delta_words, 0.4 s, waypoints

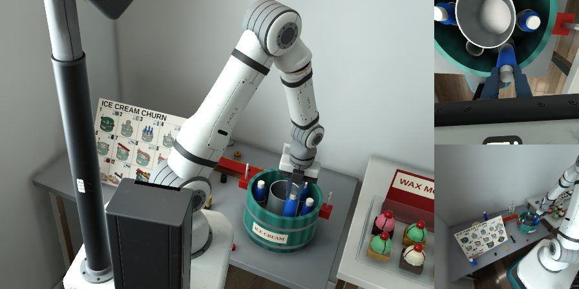R 282 891 977, 0 100 0, 96 0 -28, 21. Base. Camera 1852, 4 59 80, 100 -6 0

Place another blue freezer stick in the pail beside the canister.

R down 53 close 5 B500500500
